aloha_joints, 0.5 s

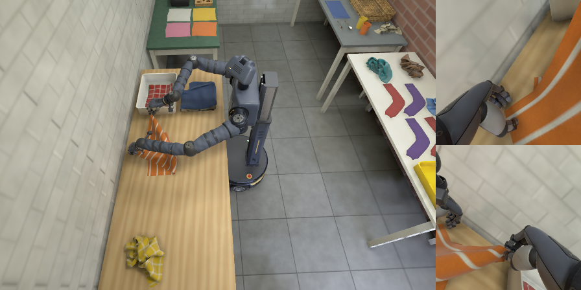R joints 99 11 -99 88 37 -67 86, 662 67 168, 41 6 -91, 90 12 42, 0, tips 16 49 121, 22 57 125, 4 53 124, -13 51 122, -28 53 109. L joints 81 33 -85 45 94 -50 -15, 747 295 19, -2 1 -100, -92 39 2, 35, tips 15 -22 124, 21 -72 125, 4 -72 125, -13 -72 122, -27 -74 110. Torso joints 586. Base. Camera 152 1093 1423, 3 -53 -85, -100 -4 -1
[1.421, 0.584, -1.490, 0.786, 1.638, -0.872, -0.263, 0.36, 0.015, -0.022, 0.124, 0.021, -0.072, 0.125, 0.004, -0.072, 0.125, -0.013, -0.072, 0.122, -0.027, -0.074, 0.110, 1.733, 0.184, -1.733, 1.532, 0.649, -1.172, 1.499, 0.00, 0.016, 0.049, 0.121, 0.022, 0.057, 0.125, 0.004, 0.053, 0.124, -0.013, 0.051, 0.122, -0.028, 0.053, 0.109, 0.586, 0.000, 0.000, 0.000]

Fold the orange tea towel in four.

[1.416, 0.584, -1.488, 0.787, 1.636, -0.867, -0.263, 0.36, 0.015, -0.022, 0.124, 0.021, -0.072, 0.125, 0.004, -0.072, 0.125, -0.013, -0.072, 0.122, -0.027, -0.074, 0.110, 1.733, 0.185, -1.733, 1.532, 0.649, -1.173, 1.500, 0.00, 0.018, 0.069, 0.110, 0.020, 0.041, 0.119, 0.004, 0.048, 0.122, -0.013, 0.051, 0.122, -0.028, 0.053, 0.109, 0.586, 0.000, 0.000, 0.000]
